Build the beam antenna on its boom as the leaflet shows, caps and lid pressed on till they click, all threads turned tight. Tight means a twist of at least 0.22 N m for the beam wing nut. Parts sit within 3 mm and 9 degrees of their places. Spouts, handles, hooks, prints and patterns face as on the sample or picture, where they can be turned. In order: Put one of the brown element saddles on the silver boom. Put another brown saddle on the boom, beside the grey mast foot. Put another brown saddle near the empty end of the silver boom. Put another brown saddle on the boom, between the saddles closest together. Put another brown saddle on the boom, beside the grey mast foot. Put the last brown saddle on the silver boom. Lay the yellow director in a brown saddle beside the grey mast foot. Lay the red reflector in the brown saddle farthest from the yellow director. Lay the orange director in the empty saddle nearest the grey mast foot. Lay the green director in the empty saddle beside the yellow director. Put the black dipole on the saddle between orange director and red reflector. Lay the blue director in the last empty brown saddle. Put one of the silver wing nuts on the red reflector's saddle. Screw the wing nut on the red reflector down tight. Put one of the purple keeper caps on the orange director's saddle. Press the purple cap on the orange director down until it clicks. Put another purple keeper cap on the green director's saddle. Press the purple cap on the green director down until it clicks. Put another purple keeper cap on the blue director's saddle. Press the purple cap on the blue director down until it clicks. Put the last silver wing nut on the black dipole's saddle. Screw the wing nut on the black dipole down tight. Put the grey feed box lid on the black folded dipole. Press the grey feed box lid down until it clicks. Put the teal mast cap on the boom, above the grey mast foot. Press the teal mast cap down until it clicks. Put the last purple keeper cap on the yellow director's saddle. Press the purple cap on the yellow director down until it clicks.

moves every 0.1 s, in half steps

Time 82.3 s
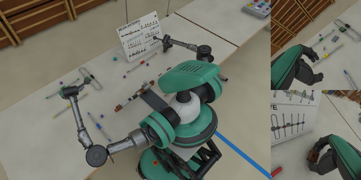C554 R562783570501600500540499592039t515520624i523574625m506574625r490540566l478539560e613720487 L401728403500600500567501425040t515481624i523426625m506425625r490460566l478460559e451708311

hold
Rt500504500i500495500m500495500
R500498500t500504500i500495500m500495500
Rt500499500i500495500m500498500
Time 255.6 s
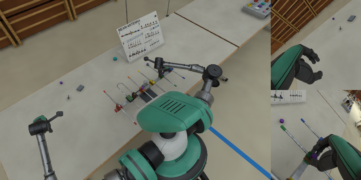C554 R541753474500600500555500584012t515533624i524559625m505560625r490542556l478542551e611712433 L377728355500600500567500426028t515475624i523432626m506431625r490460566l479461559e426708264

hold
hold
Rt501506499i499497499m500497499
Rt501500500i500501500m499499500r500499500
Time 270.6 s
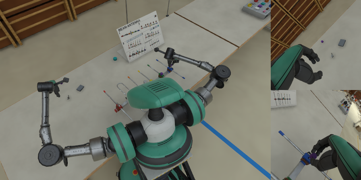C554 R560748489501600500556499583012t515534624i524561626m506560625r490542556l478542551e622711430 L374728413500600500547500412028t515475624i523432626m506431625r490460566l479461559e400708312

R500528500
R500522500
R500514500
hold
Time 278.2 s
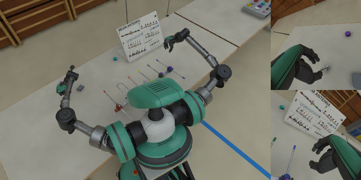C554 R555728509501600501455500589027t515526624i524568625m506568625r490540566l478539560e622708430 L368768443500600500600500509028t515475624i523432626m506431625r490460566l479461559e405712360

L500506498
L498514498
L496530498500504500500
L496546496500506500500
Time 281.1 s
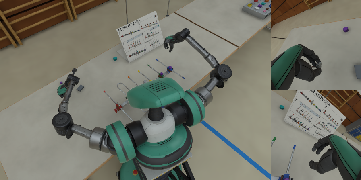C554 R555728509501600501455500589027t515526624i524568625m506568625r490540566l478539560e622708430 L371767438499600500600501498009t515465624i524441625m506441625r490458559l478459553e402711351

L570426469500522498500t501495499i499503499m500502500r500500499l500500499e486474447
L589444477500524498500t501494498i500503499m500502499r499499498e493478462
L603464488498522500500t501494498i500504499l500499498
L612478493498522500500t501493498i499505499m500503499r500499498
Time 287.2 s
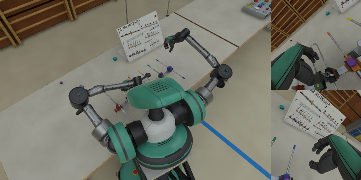C554 R555727509501600501455500589027t515526624i524568625m506568625r490540566l478539560e622707429 L483751433500600500567500426042t515483624i524426625m506427625r490459566l478460559e423692378

L496500528t499495500e506498506
L508500529t500494500e513500513
L516498525t502494500
L523500514
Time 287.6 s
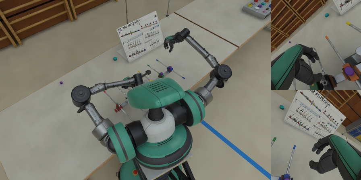C554 R555727509501600501455500589027t515526624i524568625m506568625r490540566l478539560e622708430 L485752438500600500567500426037t512479624i524426625m506427625r490459566l478460559e426691380

L529500508t504496500
L530500500t504498500
L529500488t504501500
L522500478t504504500
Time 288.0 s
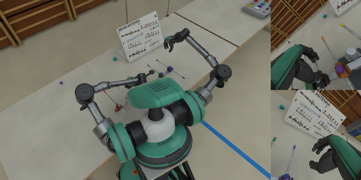C554 R555728509501600501455500589027t515526624i524568625m506568625r490540566l478539560e622708430 L491751438500600500567500426031t515473624i524426625m506427625r490459566l478460559e430691384

L516502473t503506500
L506502467t502508501
L497502466t500509501
L486500471t498509501
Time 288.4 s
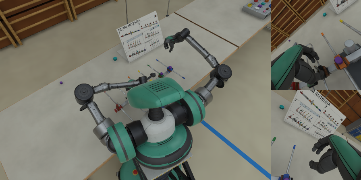C554 R555728509501600501455500589027t515526624i524568625m506568625r490540566l478539560e622708430 L491752432500600500567500426036t520478624i524426625m506427625r490459566l478460559e429691383

L476500480t496507501
L473500488t494506500
L470500498t493503500
L473500508t493500500e483496483
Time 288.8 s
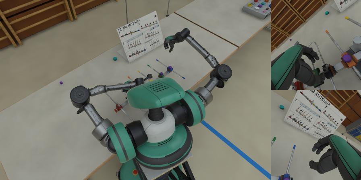C554 R555728509501600501455500589027t515526624i524568625m506568625r490540566l478539560e622708430 L486752431500600500568500426045t516486625i524426625m506427625r490459566l478460559e425692379

L477500518t494497500
L486498525t498494500
L494500529t500492499
L504500530t502491499
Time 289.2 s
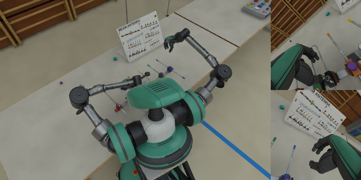C554 R555728509501600501455500589027t515526624i524568625m506568625r490540566l478539560e622708430 L483752436500600500567500426043t511484624i524426625m506427625r490459566l478460559e424692379

L514500527t503491499
L521498518t504492499
L527498510t505494500
L530500500t506497500
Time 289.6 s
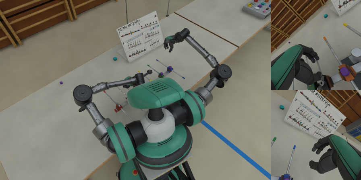C554 R555728509501600501455500589027t515526624i524568625m506568625r490540566l478539560e622708430 L488752439500600500567500426033t512475623i524426625m506427625r490459566l478460559e428692382

L529502490
L525502480t505503501
L518502475t504505501e504494502
L508500469t503508502e498494496
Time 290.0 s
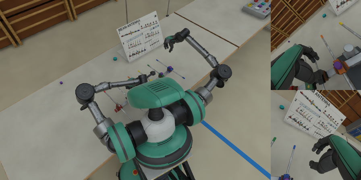C554 R555728509501600501455500589027t515526624i524568625m506568625r490540566l478539560e622708430 L492752436500600500567500426031t518472623i524426625m506427625r490459566l478460559e430692384

L500500468t501509501e489494491
L490502471t498510501e485496487
L480500475t496508501
L473500486t494506501
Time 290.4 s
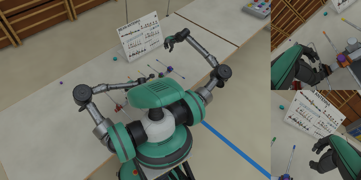C554 R555728509501600501455500589027t515526624i524568625m506568625r490540566l478539560e622708430 L489752431500600501567501426040t520482625i524426625m506427625r490459566l478460559e428691381

L469500494t493504500
L470500506t493501500
L475500516t494498499
L482500523t495495499
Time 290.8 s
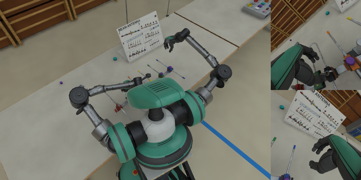C554 R555728509501600501455500589027t515526624i524568625m506568625r490540566l478539560e622708430 L484752432500600500567500426046t514487625i524426625m506427625r490459566l478460559e424692378

L490500527t497493499
L502500528t499492499
L512500527t501491499
L520500521t503491500
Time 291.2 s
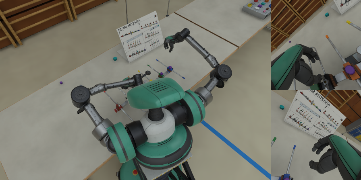C554 R555727509501600501455500589027t515526624i524568625m506568625r490540566l478539560e622708430 L485752438500600500567500426040t510481624i524426625m506427625r490459566l478460559e425693380

L525500514t504492500
L528500504t506495500
L530500494e521490512
L527500482t506502501
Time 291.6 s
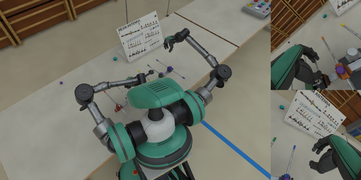C554 R555728509501600501455500589027t515526624i524568625m506568625r490540566l478539560e622708430 L490752438500600500567500426031t513472623i524426625m506427625r490459566l478460559e429692383

L520500474t505505501
L512500469t504507501
L502502468t502509501
L492502469t499510501
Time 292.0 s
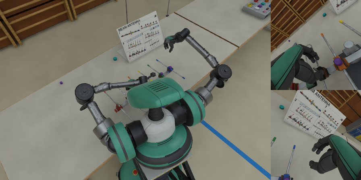C554 R555728509501600501455500589027t515526624i524568625m506568625r490540566l478539560e622708430 L492752433500600500567500426034t520476624i524426625m506427625r490459566l478460559e430691383

L482500473t497509501
L475498484t495507501
L471500492t494505500
L470500504t493502500
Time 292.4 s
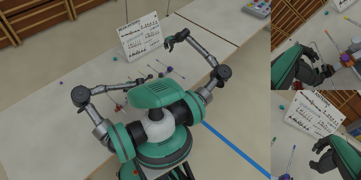C554 R555728509501600501455500589027t515526624i524568625m506568625r490540566l478539560e622708430 L487752430500600500568500426044t518486625i524426625m506427625r490459566l478460559e425692380

L473500514t493498500
L480500522t494496500
L488500527t496493499
L498500528t498492499
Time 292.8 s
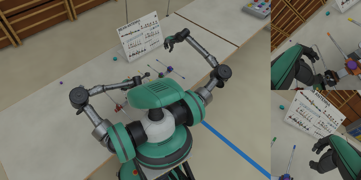C554 R555727509501600501455500589027t515526624i524568625m506568625r490540566l478539560e622708430 L483752435500600500568500426044t511485625i524426625m506427625r490459566l478460559e423693379

L508500527t501491499
L518498523t503492499e523492516
L525498514t505493500
L528500504t506496500
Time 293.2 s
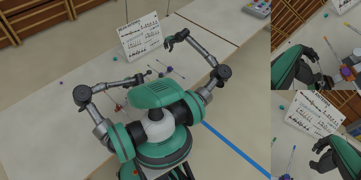C554 R555727509501600501455500589027t515526624i524568625m506568625r490540566l478539560e622708430 L487752439500600500567500426035t510477624i524426625m506427625r490459566l478460559e427692382

L530500494t506498500
L525500484t506501500
L518502479t505504501
L511502483t504506501
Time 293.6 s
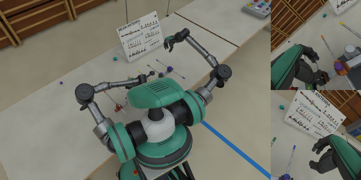C554 R555728509501600501455500589027t515526624i524568625m506568625r490540566l478539560e622708430 L491752436500600500567500426030t516472623i524426625m506427625r490459566l478460559e430692384

Lt503508502
Lt502510502
Lt500510502
Lt499509501
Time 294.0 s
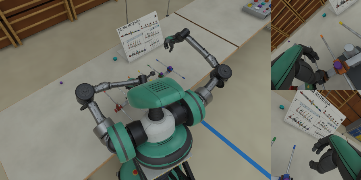C554 R555728509501600501455500589027t515526624i524568625m506568625r490540566l478539560e622708430 L491752436500600500568500426036t519478625i524426625m506427625r490459566l478460559e430692384

Lt497508500
hold
L502500496t496505500
L503500490t496504500
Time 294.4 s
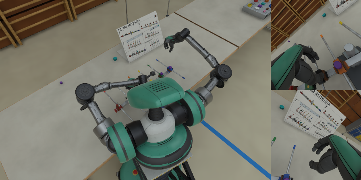C554 R555728509501600501455500589027t515526624i524568625m506568625r490540566l478539560e622708430 L491752436500600500568500426040t517482625i524426625m506427625r490459566l478460559e430692384

L503500482t496503500
L498500478
L494498480t496502500
L491498483
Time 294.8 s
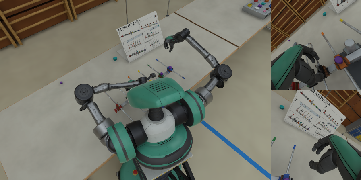C554 R555728509501600501455500589027t515526624i524568625m506568625r490540566l478539560e622708430 L491752432500600500567500426041t516482625i524426625m506427625r490459566l478460559e429692383

L487500485t496501500
L483500489t495500500
L481500493
L480500500t496498499
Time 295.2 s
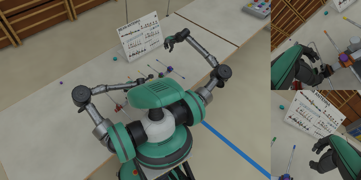C554 R555728509501600501455500589027t515526624i524568625m506568625r490540566l478539560e622708430 L488752431500600500568500426043t515484625i524426625m506427625r490459566l478460559e426692381

L482500503t496496499
L483498509t497495499
L485498513
L487500517t499494499
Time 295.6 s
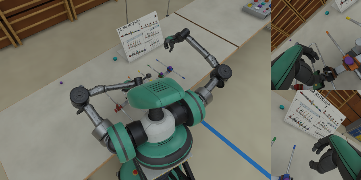C554 R555728509501600501455500589027t515526624i524568625m506568625r490540566l478539560e622708430 L485752432500600500567500426043t513485624i524426625m506427625r490459566l478460559e424692379

L491500519500502500500t499493499
L498498520500516500500t500491499e491498493
L504498520502532500500t501489499e487500487
L505498518502538500500t503488499e483500483
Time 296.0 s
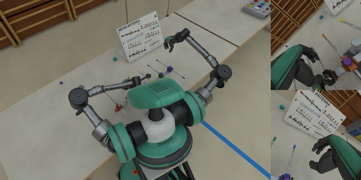C554 R555727509501600501455500589027t515526624i524568625m506568625r490540566l478539560e622708430 L485752436500600500555500417044t511486624i524426625m506427625r490459566l478460559e423693378

L507498517502540500500t504487499
L509500517502540498500t505485499
L511498519502540498500t505484499
L513498519502540500500t506483499
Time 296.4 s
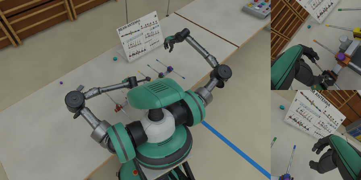C554 R555727509501600501455500589027t515526624i524568625m506568625r490540566l478539560e622708430 L487753438500600500528500404045t511486625i524426625m506427625r490459566l478460559e419694374

L515498519502540500500t507481498
L517498519502540498500t508480498e491504491
L519498519502540498500t509478497
L521498516502540498500t511477497
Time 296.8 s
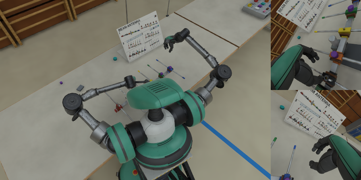C554 R555727509501600501455500589027t515526624i524568625m506568625r490540566l478539560e621708430 L490753439499600499499499400046t510487625i524426625m506427625r490459566l478460559e416696372

L525498514502540498500t512475496
L525498514504536498500t513474496
L523496512504530498500t514472495
L519496511502518498500t514470495
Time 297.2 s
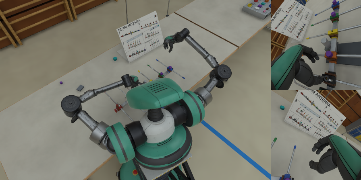C554 R554727509501600501455500589027t515526624i524568625m506568625r490540566l478539560e621708430 L493753440499600500474500403046t510488625i524426625m506427625r490459566l478460559e414699371

L515498511t515468494
Lt516467493
Lt516466492
Lt517464491
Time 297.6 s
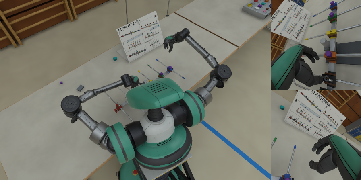C554 R554727509501600501455500589027t515526624i524568625m506568625r490540566l478539560e621708430 L493753440499600499473499404046t511487625i524426625m506427625r490459566l478460559e414699371

Lt517464491
Lt517464490
Lt517464490
Lt517464490
